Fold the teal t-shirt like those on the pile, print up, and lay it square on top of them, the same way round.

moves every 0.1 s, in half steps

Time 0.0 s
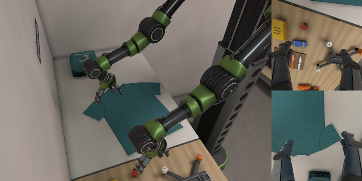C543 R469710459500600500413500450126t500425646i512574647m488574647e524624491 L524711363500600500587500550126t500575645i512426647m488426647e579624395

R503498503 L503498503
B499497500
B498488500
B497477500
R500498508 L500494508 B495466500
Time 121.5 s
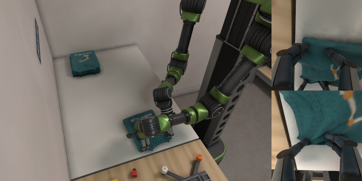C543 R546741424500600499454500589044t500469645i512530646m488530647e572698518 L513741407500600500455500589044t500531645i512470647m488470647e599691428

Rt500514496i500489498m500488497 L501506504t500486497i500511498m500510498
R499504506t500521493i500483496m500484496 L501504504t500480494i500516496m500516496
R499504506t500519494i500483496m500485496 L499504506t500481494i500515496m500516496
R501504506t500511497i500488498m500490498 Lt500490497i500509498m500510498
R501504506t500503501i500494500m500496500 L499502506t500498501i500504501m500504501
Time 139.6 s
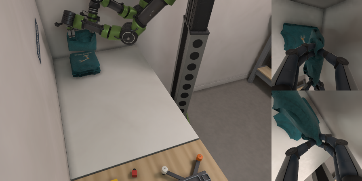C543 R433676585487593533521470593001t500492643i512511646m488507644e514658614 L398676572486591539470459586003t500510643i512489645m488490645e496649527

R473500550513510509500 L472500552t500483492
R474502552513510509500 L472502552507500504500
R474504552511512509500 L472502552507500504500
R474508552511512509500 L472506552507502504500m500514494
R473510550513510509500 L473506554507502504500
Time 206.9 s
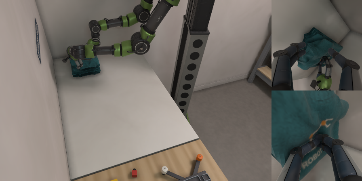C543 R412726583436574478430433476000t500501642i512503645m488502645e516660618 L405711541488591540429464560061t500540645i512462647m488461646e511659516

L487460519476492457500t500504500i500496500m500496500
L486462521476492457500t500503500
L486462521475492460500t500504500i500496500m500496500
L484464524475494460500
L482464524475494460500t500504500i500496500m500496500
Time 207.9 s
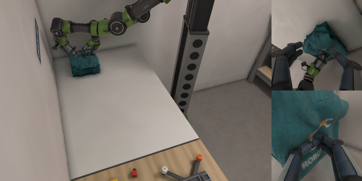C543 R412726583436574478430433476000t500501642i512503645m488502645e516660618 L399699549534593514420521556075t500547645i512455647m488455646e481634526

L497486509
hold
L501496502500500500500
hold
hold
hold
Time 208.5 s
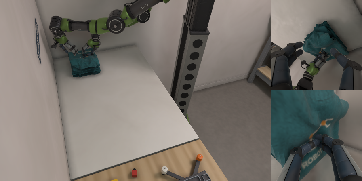C543 R412726583436574478430433476000t500501642i512503645m488502645e516660618 L399698550535593512420523555075t500547645i512454647m488455646e479632527

hold
R502502499 L502504501
Re496512499 L502512501e494504500
Re498522499 L502520501e494516500
R502500501e498534501 L502528501e494528500
Re498540501 L502536499e496534499
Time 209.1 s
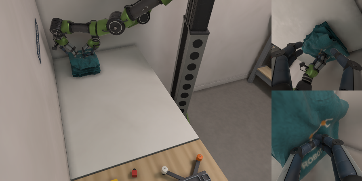C543 R412726583436574478430433476000t500501642i512503645m488502645e517663619 L399701550535593512420523555075t500547645i512454647m488455646e479634527

Re498546501 L502542499e496538499
Re498550499 L502548499e496544499
Re498552499 L502550501e496548499
Re496554499 L504552501e496548499
Re493552498 L504554501e494548500
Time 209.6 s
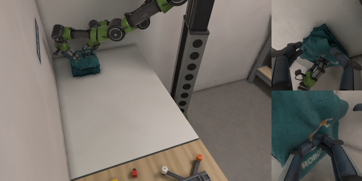C543 R412726583436574478430433476000t500501642i512503645m488502645e517673619 L399710550535593512420523555075t500547645i512454647m488455646e479644527

Re493550498 L504554501e494548500
R502502499e491550499 L502552499e494546500
Re491548497 L502546499e494546500
Re491542497 L502540499e496540499
Re491534497 L502534501e496532501
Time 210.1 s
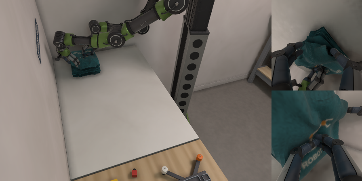C543 R412726583436574478430433476000t500501642i512503645m488502645e517683619 L399721550535593512420523555075t500547645i512454647m488455646e479654527

R502502501e493526498 L502526501e496524501
R502504501e493518498 L502518501e496514501
hold
hold
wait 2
L502500501
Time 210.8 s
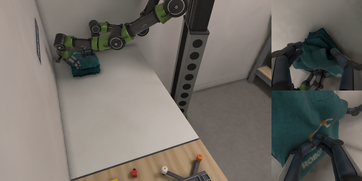C543 R412726583436574478430433476000t500501642i512503645m488502645e516687618 L399724550535593512420523555075t500547645i512454647m488455646e479658527

L504502505
L504504507499500498500
L507504510499500496500
L510502512500500494500
L512500511
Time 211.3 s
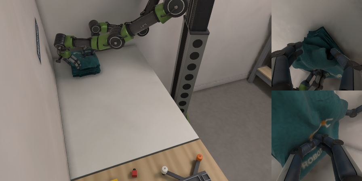C543 R412726583436574478430433476000t500501642i512503645m488502645e516687618 L399725551537592512420524555075t500547645i512454647m488455646e478657527

L515500508502500493500
L517500507502500493500
L519500507503502491500
L521502506503502491500
L521502506503502491500t500498500
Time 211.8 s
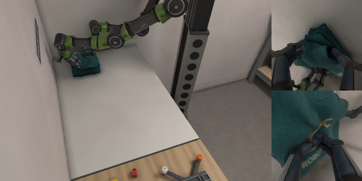C543 R412726583436574478430433476000t500501642i512503645m488502645e516687618 L401724552540591514421527555077t500549645i512454647m488455646e478657527

L523504506503500489500t500497500
R502498499 L502498499500500500500t500497501
Lt500497501
hold
L498498499499500502500
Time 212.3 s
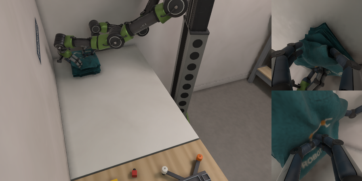C543 R412726583436574478430433476000t500501642i512503645m488502645e516687618 L401724553541590515421527555074t500545646i512454647m488455646e478657527

Lt500501500
hold
L504498501t500502500
L506496500499500498500
L509496501t500502499
L511496503499502496500t500502499
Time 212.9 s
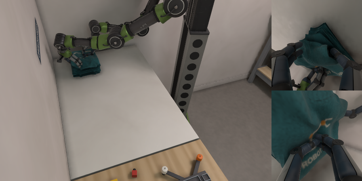C543 R412726583436574478430433476000t500501642i512503645m488502645e516687618 L401724553541590514421527555075t500547646i512454647m488455646e478657527

L513496502501502496500t500501500
L513496502501500496500
L515496502503500495500
L515498500503500495500
L513498500503500495500
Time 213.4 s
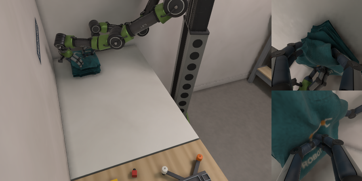C543 R412726583436574478430433476000t500501642i512503645m488502645e516687618 L404724553544589515422529556076t500548646i512454647m488455646e479658527

L510498499501500496500t500499500
L510498499
hold
hold
Lt500499500
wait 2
R500504500 L506500498501500498500
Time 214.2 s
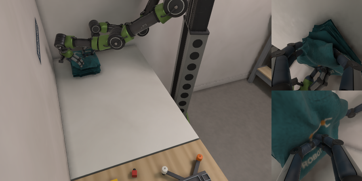C543 R412726583436574478430433476000t500501642i512503645m488502645e516687618 L405724553545588515423530556075t500547645i512454647m488455646e479658527

R500506500 L507500496
L510498493501500496500
L512498490501500496500
L511498488
L510500486501500498500
